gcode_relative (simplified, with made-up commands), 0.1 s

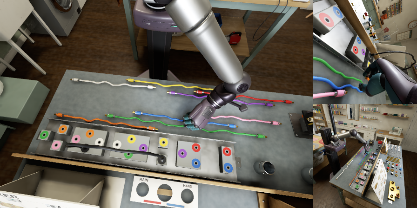R 549 186 934, -13 -46 -88, 96 -29 1, 12, tips 15 27 125, 15 65 125, 6 44 74, -10 40 66, -22 39 60. Base. Camera 747 74 1506, -41 -4 -91, -12 99 1

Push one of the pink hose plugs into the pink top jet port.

G91 G1 X-7.4 Y4.2 Z-1.1 A-3.7 B0.5 C4.6 S12.1
